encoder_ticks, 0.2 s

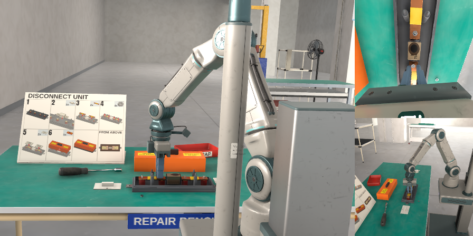R joints -21 25 16 113 -9 44 -54, 436 259 899, 0 0 -100, -99 -12 0, 13. Torso joints 469. Base. Camera -860 358 1339, 98 -12 -18, -11 -99 4
1810,2329,2234,3332,1942,2545,1432,13,469,0,0,2048

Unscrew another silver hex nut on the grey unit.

1755,2328,2161,3324,1987,2549,1705,13,469,0,0,2048
